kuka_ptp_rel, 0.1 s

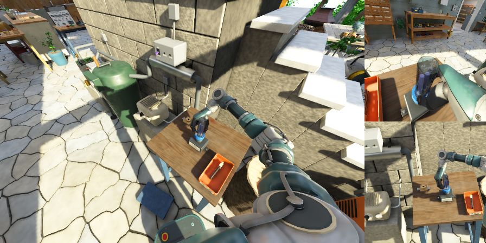R joints 44 47 -39 66 103 -97 -55, 491 -258 129, -46 16 -88, 29 96 2, 31, tips 17 22 124, 24 68 126, 6 67 125, -10 43 56, -22 42 51. Torso joints 769. Base. Camera 128 -30 688, 63 -21 -75, -32 -95 0

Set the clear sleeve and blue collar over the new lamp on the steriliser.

PTP_REL {A1 -0.17, A2 -0.24, A3 -0.07, A4 -0.30, A5 -0.20, A6 0.22, A7 -0.30}
GRIP(16.4)
